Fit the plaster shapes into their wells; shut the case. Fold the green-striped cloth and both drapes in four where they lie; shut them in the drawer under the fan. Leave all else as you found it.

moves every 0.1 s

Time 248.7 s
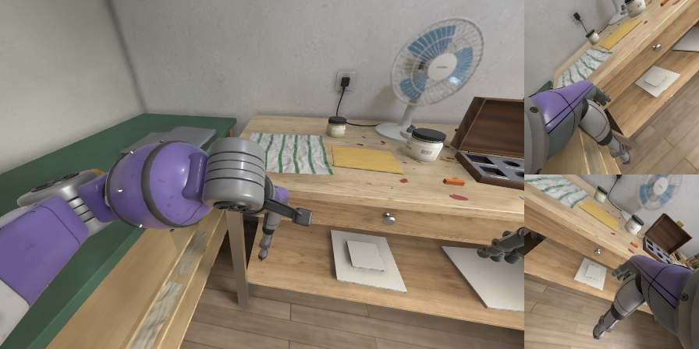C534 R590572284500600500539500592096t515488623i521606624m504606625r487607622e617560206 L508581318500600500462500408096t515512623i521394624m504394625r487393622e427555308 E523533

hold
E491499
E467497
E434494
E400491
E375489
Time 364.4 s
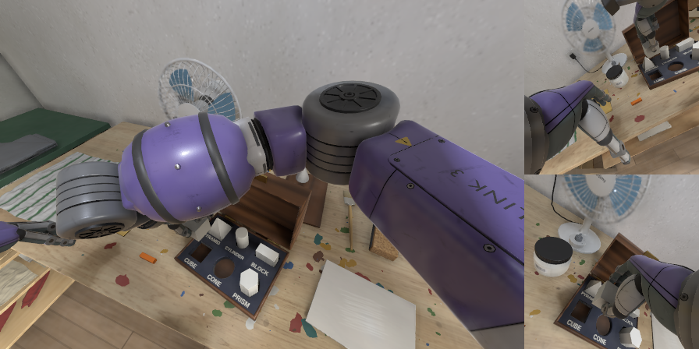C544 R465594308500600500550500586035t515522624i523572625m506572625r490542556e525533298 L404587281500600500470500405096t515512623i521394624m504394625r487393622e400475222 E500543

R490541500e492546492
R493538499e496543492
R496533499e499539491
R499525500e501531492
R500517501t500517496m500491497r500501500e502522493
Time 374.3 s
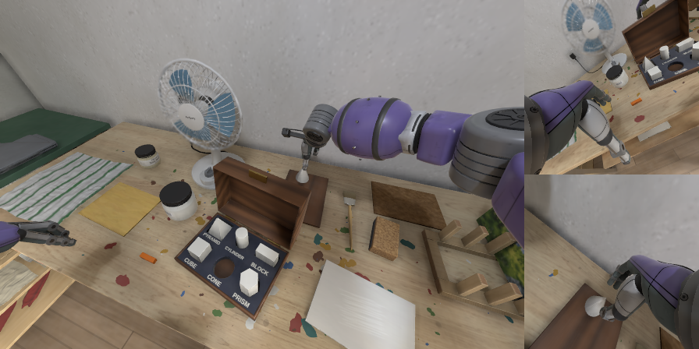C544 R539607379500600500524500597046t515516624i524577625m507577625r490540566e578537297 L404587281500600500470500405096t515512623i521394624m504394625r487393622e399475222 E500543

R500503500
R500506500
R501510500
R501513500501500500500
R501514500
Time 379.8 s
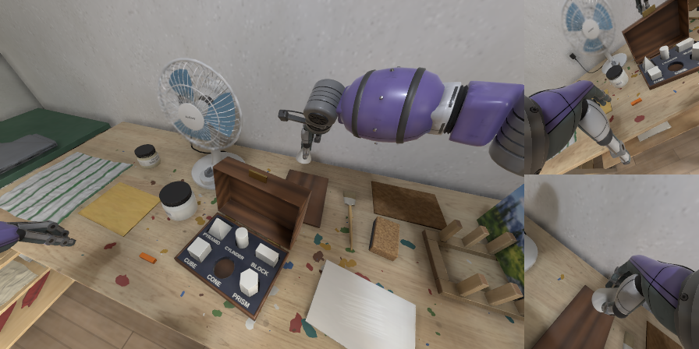C544 R535589370500600501524499597026t515525624i524567625m506566625r490543556e584526294 L404587281500600500470500405096t515512623i521394624m504394625r487393622e400475223 E500543

R488467481
R489467481
R489468481499500500500
R488468481
R488471480
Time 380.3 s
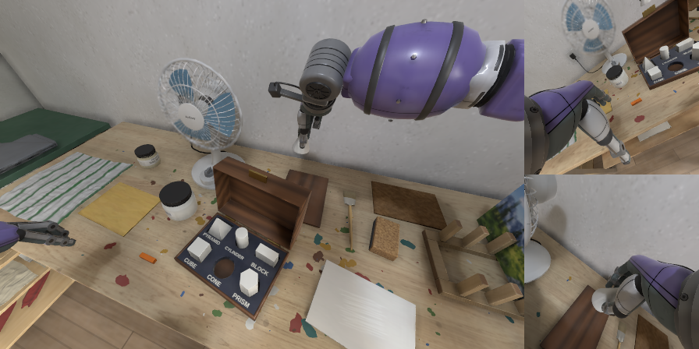C544 R529571360500600501524499597026t515525624i524567625m506566625r490543556e585517292 L404587281500600500470500405096t515512623i521394624m504394625r487393622e400475223 E500543

R486477477499501500500
R483483473499502500500
R480491470500503500500
R479495468500504500500e489489502
R479498468499504500500e488488502
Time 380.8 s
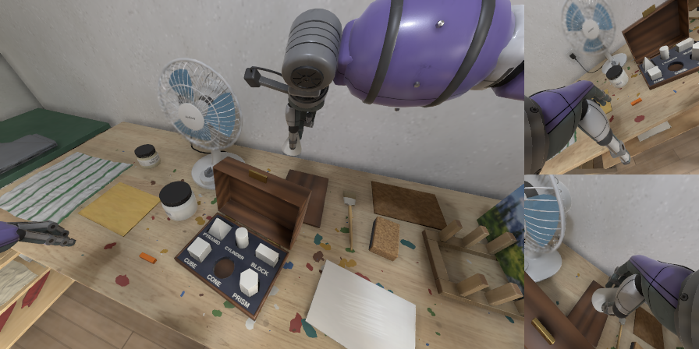C544 R520564345500600501528499596026t515525624i524567625m506566625r490543556e583511292 L404587281500600500470500405096t515512623i521394624m504394625r487393622e400475223 E500543

R478498468499504500500e486492504
R478499467500504500500e483494505
R478498466500504500500
R479497468499504499500
R478499467499504499500
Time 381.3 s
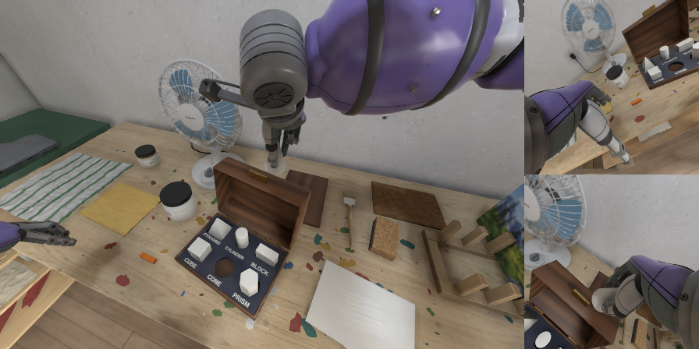C543 R508563328500600501535500594026t515525624i524567625m506566625r490543556e574507294 L404587281500600500470500405096t515512623i521394624m504394625r487393622e399475222 E500543

R478498467500504500500
R478499467500504500500e475486502
R478501469499504500500e471481499
R479504471499503500500t502513497i498492498e470487500
R480511476500502500500e472498503
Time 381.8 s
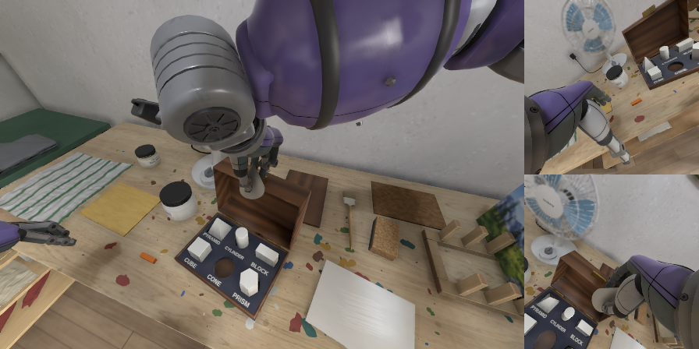C543 R497563312500600501542499591026t515525624i524567625m506566625r490543556e560500295 L404587281500600500470500405096t515512623i521394624m504394625r487393622e399475222 E500543

R481521481e472509506
R481527486e472512506
R481531488
R481532489
R481533488e474528507
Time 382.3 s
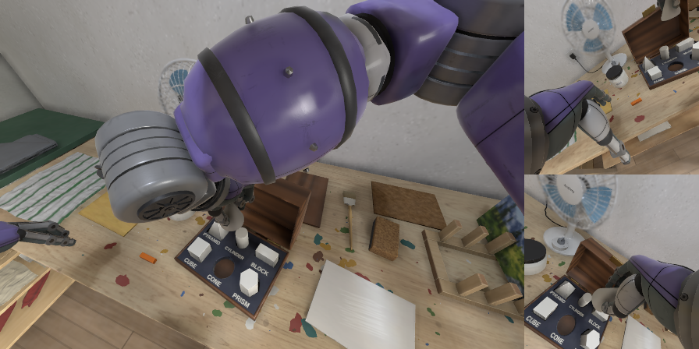C543 R486577303500600501542499591026t515525624i524567625m506566625r490543556e545507298 L404587281500600500470500405096t515512623i521394624m504394625r487393622e400475222 E500543

R483533489e478540508
R485535491e483548508
R489536493e488550505
R493538494e493551503
R495538495500500500500e496550500
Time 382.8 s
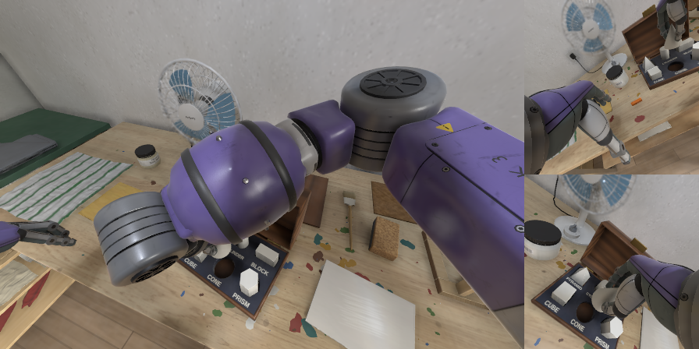C544 R479596299500600500542500591026t515525624i523567625m506566625r490543556e536531301 L404587281500600500470500405096t515512623i521394624m504394625r487393622e399475222 E500543

R497538497e499549497
R498534498e501542495
R499529499e502533494
R500522499e503525495
R500515500e503517496
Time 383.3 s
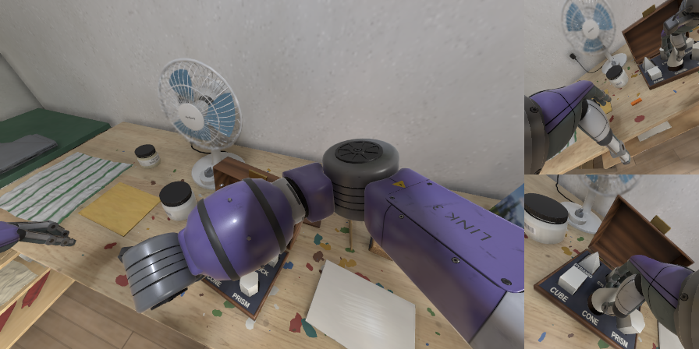C544 R478612298500600500542500591026t515525624i523567625m506566625r490543556e537551299 L404587281500600500470500405096t515512623i521394624m504394625r487393622e400475222 E500543

R500509500
R500503500
hold
hold
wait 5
R500501500
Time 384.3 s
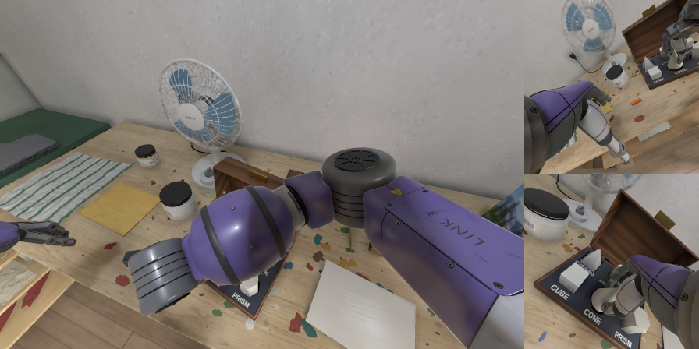C544 R478615298500600500542500591026t515525624i523567625m506566625r490543556e537553298 L404587281500600500470500405096t515512623i521394624m504394625r487393622e399475222 E500543

R500502500e502506498
R500504500e503510497
R500504501t501512497m501495498e503511497
R500504500e502511497
R500504500e502511497
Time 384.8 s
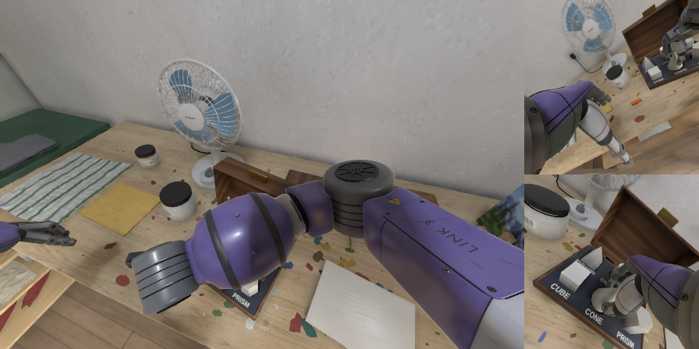C544 R478617298500600500542500591026t515525624i524567625m507566625r490543556e538558297 L404587281500600500470500405096t515512623i521394624m504394625r487393622e399475222 E500543

R500504500e502510497
R500505500e502509497
R500504500e502509496
R500500500e500499500
hold
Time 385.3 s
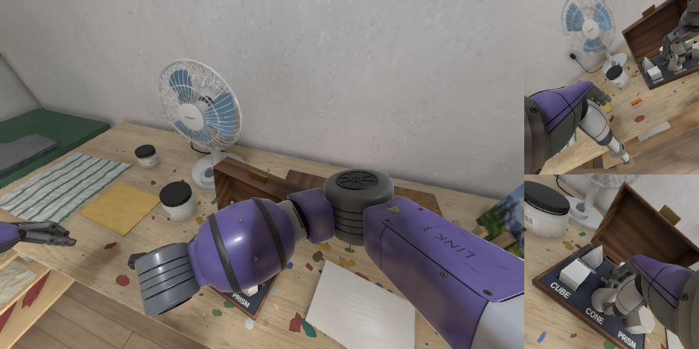C543 R478618298500600500543500591026t514525624i523567625m507566625r490543556e539561296 L404587281500600500470500405096t515512623i521394624m504394625r487393622e399475222 E500543

hold
hold
hold
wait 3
R500501499e501507498
R500502499e502510497
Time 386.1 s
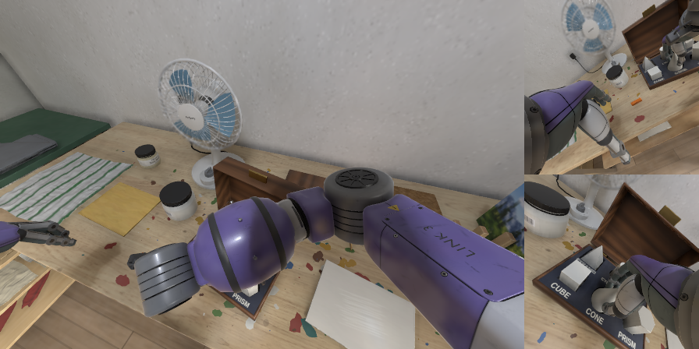C543 R478618298500600500542500591026t514525624i523567625m507566625r490543556e539561296 L404587281500600500470500405096t515512623i521394624m504394625r487393622e399475222 E500543

R500503499e502510496
R500503500e502506497
R500504500
R499499500t503512498
hold
